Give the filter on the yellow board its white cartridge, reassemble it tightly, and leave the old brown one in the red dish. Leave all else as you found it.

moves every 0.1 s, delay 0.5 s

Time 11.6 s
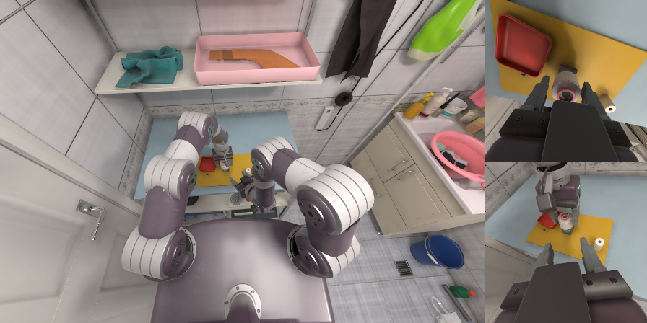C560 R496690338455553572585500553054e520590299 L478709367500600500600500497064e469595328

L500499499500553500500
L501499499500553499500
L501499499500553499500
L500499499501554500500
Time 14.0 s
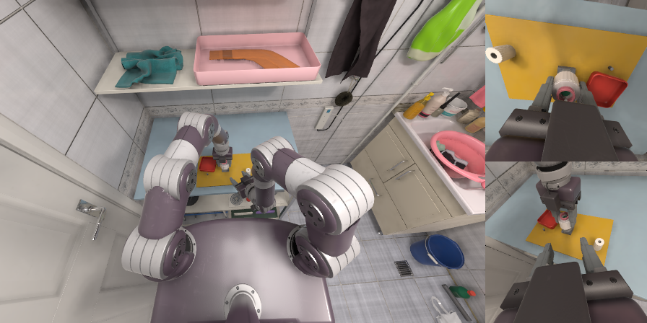C560 R496690338455553572585500553054e520590299 L478709367500600500400500499048e469595327

L499499499500446500500
L499499499500446500500
L499499499499446501500
L499499499499446501500
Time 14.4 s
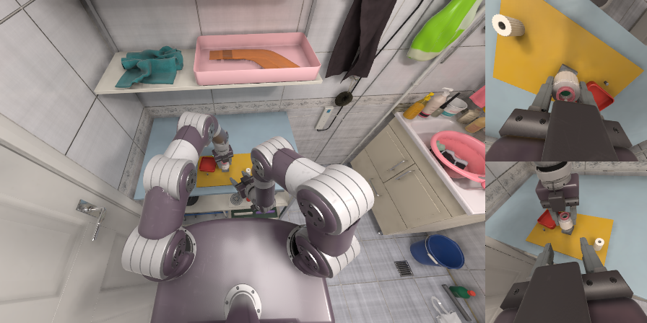C560 R496690337455553572585500553054e520590299 L478709367500600500412500453048e469595327

L500499498500446501500
L499499498500446501500
L499499498500446501500
L499499499499446500500
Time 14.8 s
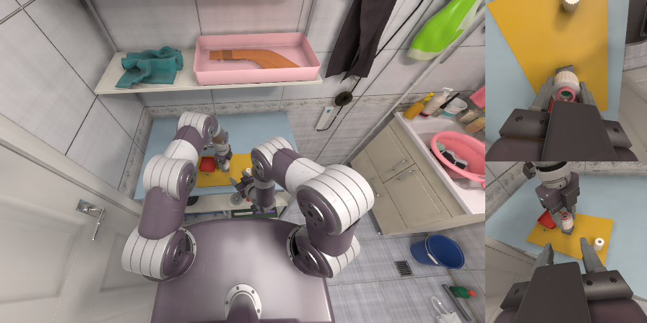C560 R496690338455553572585500553054e520590299 L478709367501600500484500401048e469595327

L499499499499446500500
L500499498500446501500
L500499498500446501500
L499499498500446500500
